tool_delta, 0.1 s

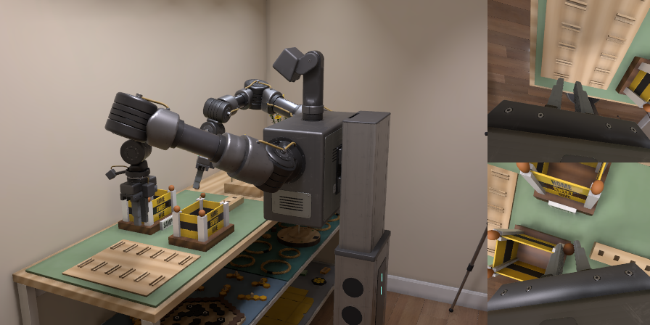R -184 558 1832, -32 95 -1, -5 -1 100, 21. L -308 536 1416, 0 100 0, 46 0 89, 21. Base. Camera 727, 0 25 97, 100 2 0

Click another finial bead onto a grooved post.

R490472498500499500479 L500500500 B500500500
